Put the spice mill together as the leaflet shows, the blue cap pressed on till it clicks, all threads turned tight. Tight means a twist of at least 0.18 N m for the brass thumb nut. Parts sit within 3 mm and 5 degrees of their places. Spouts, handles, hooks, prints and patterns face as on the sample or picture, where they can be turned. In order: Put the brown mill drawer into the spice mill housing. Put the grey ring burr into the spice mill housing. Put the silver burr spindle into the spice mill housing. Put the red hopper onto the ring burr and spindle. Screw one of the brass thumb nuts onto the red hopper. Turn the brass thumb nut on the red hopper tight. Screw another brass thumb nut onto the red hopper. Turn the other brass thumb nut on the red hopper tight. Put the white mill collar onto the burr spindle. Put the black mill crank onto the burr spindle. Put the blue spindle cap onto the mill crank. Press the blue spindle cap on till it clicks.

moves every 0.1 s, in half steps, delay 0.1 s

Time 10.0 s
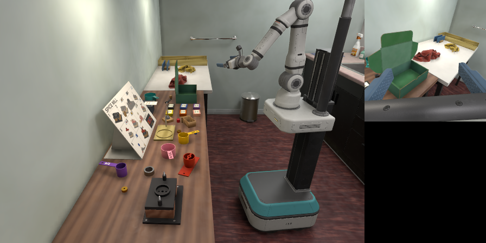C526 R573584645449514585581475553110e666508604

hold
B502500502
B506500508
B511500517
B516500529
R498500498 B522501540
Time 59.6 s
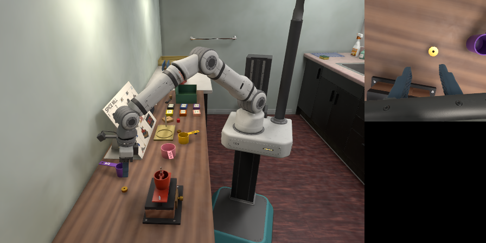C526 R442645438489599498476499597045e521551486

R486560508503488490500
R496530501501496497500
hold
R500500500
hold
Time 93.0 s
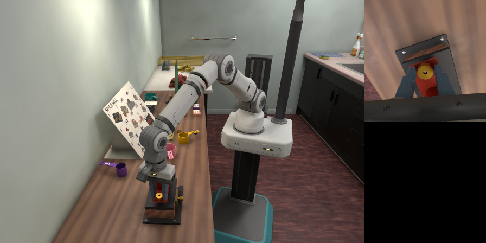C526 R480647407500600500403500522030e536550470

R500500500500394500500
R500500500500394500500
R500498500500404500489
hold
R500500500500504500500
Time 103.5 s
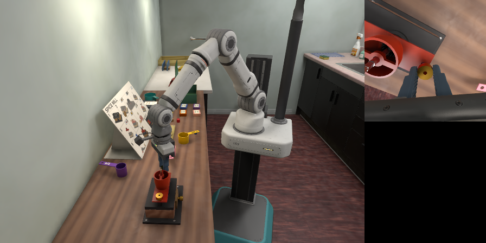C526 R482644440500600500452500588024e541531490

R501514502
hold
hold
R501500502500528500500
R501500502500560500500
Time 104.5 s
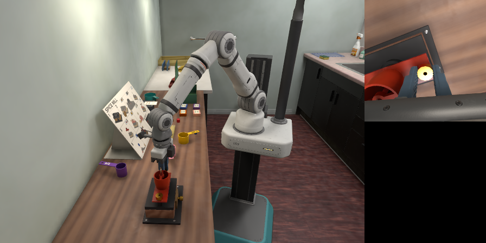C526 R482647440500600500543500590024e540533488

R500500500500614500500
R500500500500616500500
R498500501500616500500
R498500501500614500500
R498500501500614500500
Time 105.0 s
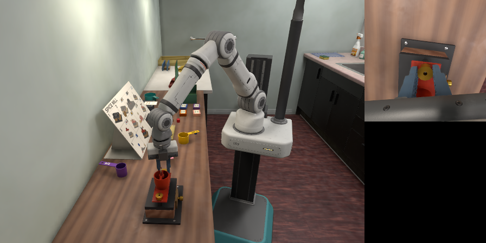C526 R482647440500600500600500504024e539533488

R498500501500614500500
R498500501500614500500
R499498503500614500500
R499498503500616500500
R499498503500616500500
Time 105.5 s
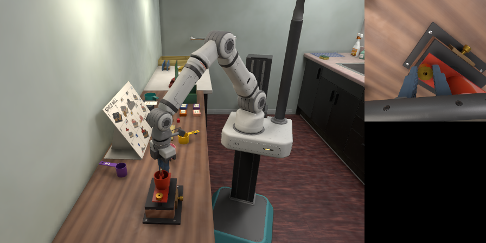C526 R482647440500600500551500414024e539533488

R499498503500614500500
R499498503500614500500
R499498503500614500500
R499498503500614500500
R499498503500614500500
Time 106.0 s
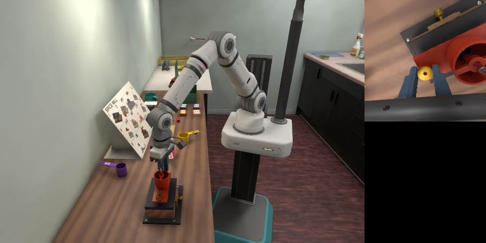C526 R482647440500600500448500415024e540533489

R499498503500614500500
R501498502500616500500
R501498502500616500500
R501498502500614500500
R501498502500614500500
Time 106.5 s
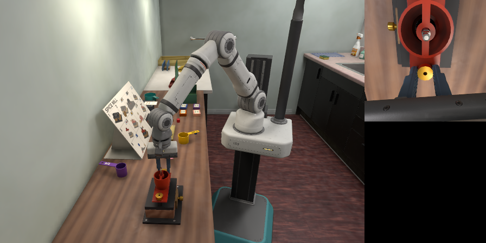C526 R482647440500600500400500507024e540533489

R501498502500606500500
R501498502500566500500
R501498502500524500500
hold
hold
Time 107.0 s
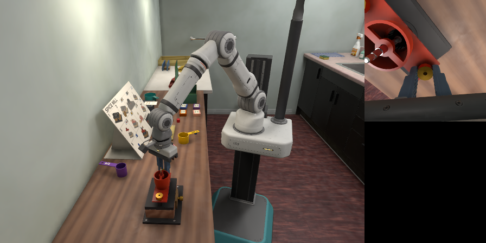C526 R482647440499600500423500564024e540533489

R501498502500488500507
R501498502500470500500
R501498502500432500500
R498498501500398500500
R499500498500384500500
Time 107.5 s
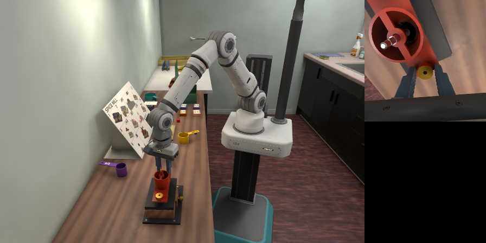C526 R482647440500600500405500532031e540533489

R500500500500382500500
R500500500500382500500
R500500500500382500500
R500500500500382500500
R501500502500382500500
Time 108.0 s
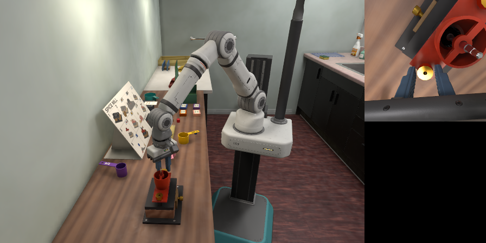C526 R481647440500600500430500429031e540533489

R501498502500382500500
R500498500500382500500
R500500500500382500500
R500500500500382500500
R500500500500382500500
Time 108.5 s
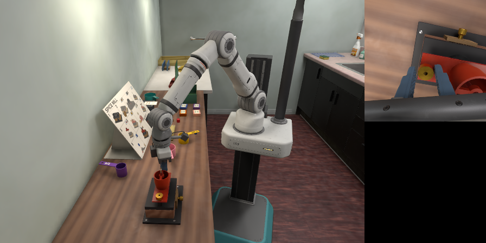C526 R482647440500600500533500406031e540533489

R500500500500382500500
R500500500500380500500
R500498500500380500500
R500498500500382500500
R500500500500382500500
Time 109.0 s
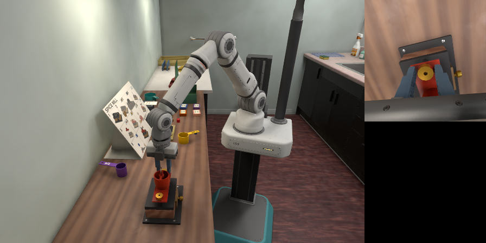C526 R481646440500600500599500489031e539533489

R501500502500382500500
R501500502500382500500
R500500500498382501500
R500500500498382501500
R500500500500382500500
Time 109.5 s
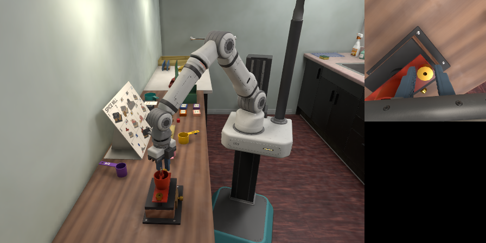C526 R481647440500600500553500585031e539533489

R500498500500382500500
R500500500500382500500
R501500502500392500491
hold
R500498500498504501500
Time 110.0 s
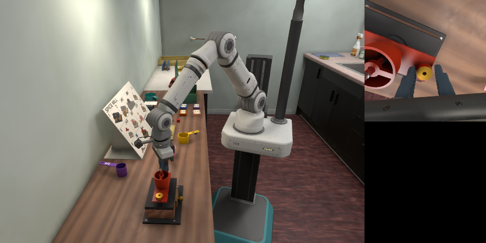C526 R482647440500600500455500589031e539533488

R500498500498560501500
R498498501500600500500
R498498501500616500500
R499498503500618500495
R499498503500620500500
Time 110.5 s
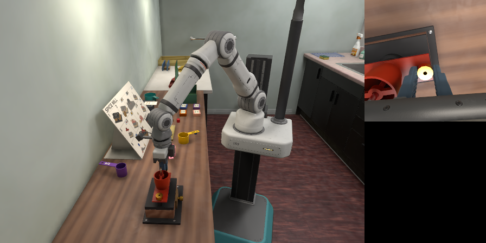C526 R482647440500600500527500596025e540533489

R499498503502620499500
R499498503502620499500
R499498503500620500500
R499498503500618500500
R499498503502618499500
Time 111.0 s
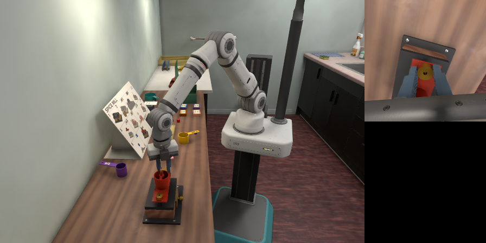C526 R482647439500600499598500518025e540533489

R499498503502620499500
R499498503500620500500
R501498502500618500500
R501498502500618500500
R501498502500620500500
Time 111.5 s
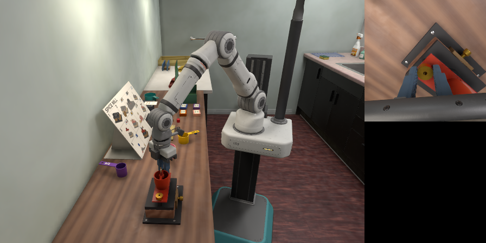C526 R481647439500600500559500419025e540533488

R501498502500620500500
R501498502500618500500
R501498502500618500500
R501498502500618500500
R501498502500618500500
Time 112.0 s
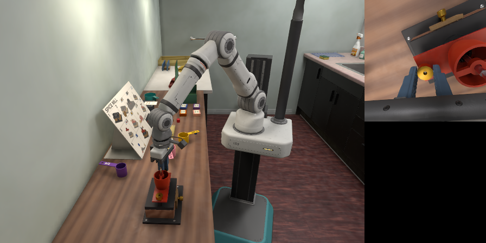C526 R481647440499600500453500412025e540533489

R501498502500618500500
R501498502500618500500
R500498500500618500500
R500498500500618500500
R500498500500618500500
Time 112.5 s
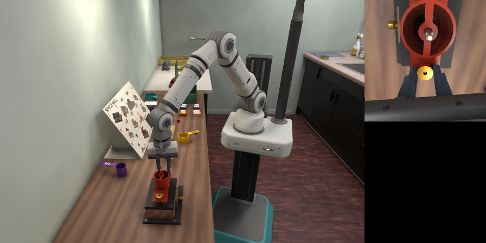C526 R482647440500600500400500504025e540533488

R500498500500610500500
R500498500500570500500
hold
hold
hold
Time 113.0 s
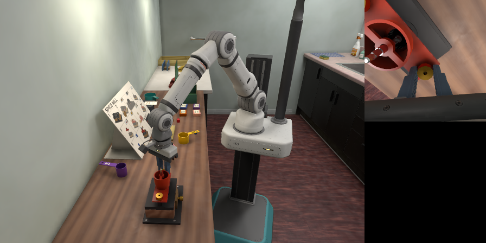C526 R482647440500600500422500563025e540533488

hold
hold
R498496501
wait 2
R498496501500490500510
R498496501500472500506
R498496501500434500500
R501496502499400498500
R501500502499386498500
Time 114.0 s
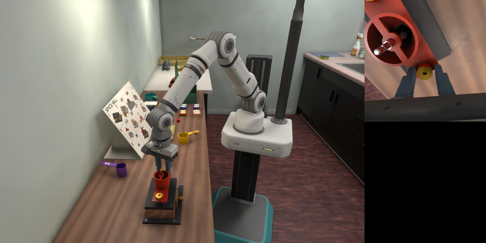C526 R481646440500600500409500541031e540533488

R500500500500382500500
R500500500500382500500
R502500499500382500500
R501500502500382500500
R501498502500382500500
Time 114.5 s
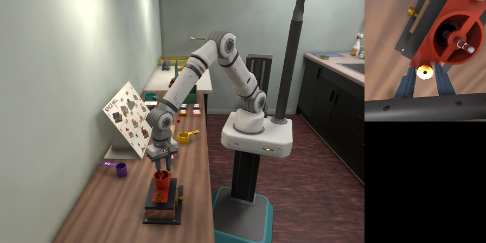C526 R481646440500600500422500437031e540533488

R500498500499382498500
R500500500499382498500
R500500500500382500500
R500500500500382500500
R500500500500382500500
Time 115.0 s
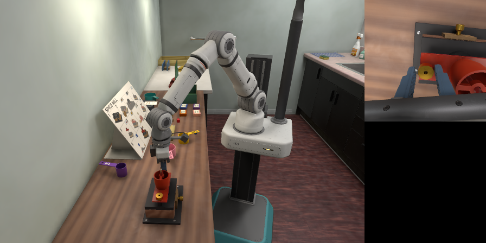C526 R481646440500600500522500403031e540533489

R500500500500382500500
R500500500500382500500
R500498500500382500500
R500500500500382500500
R501500502500382500500
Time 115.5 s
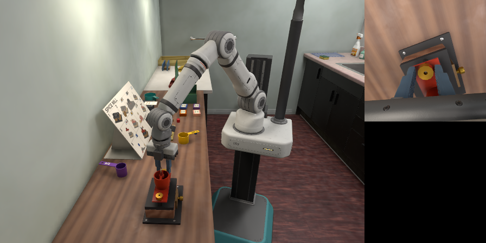C526 R481646440500600500597500477031e540533488

R501500502500382500500
R500498500500382500500
R500498500500382500500
R500500500500382500500
R500500500500382500500
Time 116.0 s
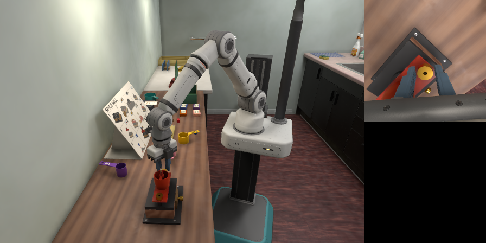C526 R481646440500600500563500578031e540533489

R500500500500382500500
R500500500500382500500
R500500500500392500491
hold
R500498500499504498500
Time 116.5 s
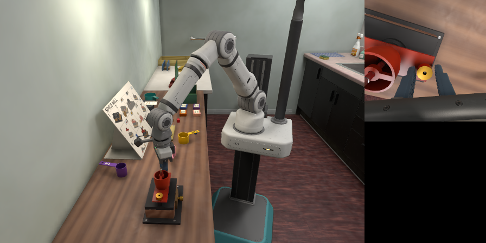C526 R481646440500600500460500592031e540533488

R501498502499560498500
R501498502500600500495
R501498502501616502500
R501498502500618500500
R501498502500618500500
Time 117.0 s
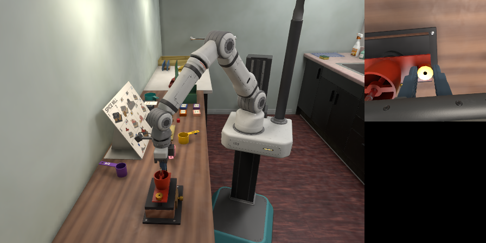C526 R481646440500600500517500599025e540533489

R501498502500618500500
R501498502500618500500
R501498502500618500500
R501498502500618500500
R501498502502618499500
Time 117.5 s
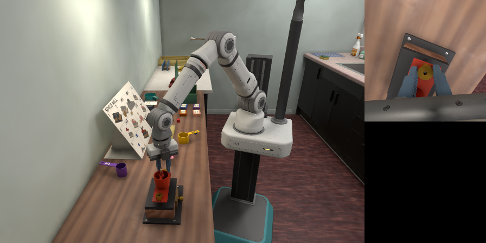C526 R482646440500600500596500528025e540533489

R500498500502618499500
R498498501500618500500
R498498501500620500500
R498498501500620500500
R498498501500618500500
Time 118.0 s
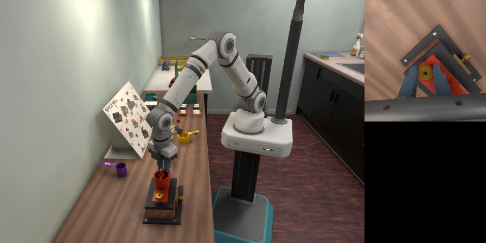C526 R482647440500600500567500426025e539533488

R499498503501618502500
R499498503501618502500
R499498503500618500500
R499498503500618500500
R499498503500618500500
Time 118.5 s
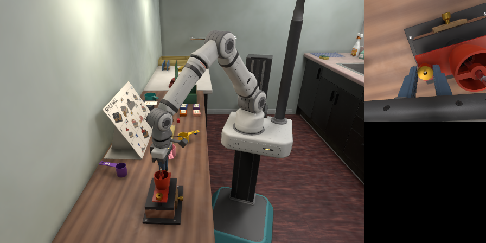C526 R482647440500600500462500407025e540533489

R499498503500618500500
R499498503502618499500
R499498503502618499500
R499498503501618502500
R499498503501620502500
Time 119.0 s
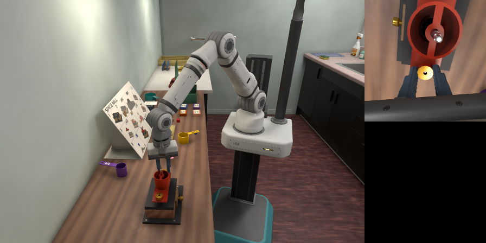C526 R482647439500600500400500493025e539533488

R499498503500610500500
R499498503500568500500
R499498503500524500500
hold
hold
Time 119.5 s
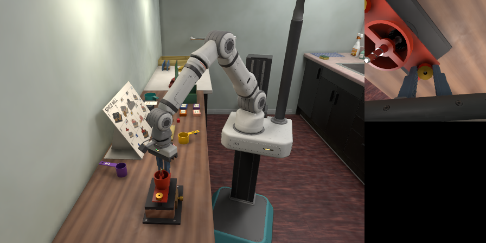C526 R482647440500600499423500563025e539533489

R499498503500488500510
R499498503500470500506
R499498503500434500500
R501498502500400500500
R502498499500384500500
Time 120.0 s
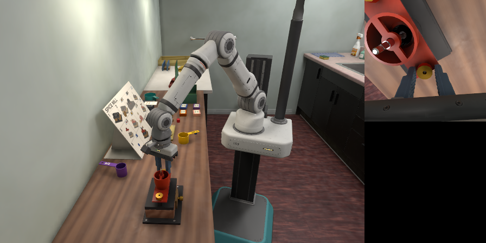C526 R481646440500600499409500542031e539533489

R500500500500382500500
R500500500500382500500
R500500500500382500500
R500500500500382500500
R500500500500382500500
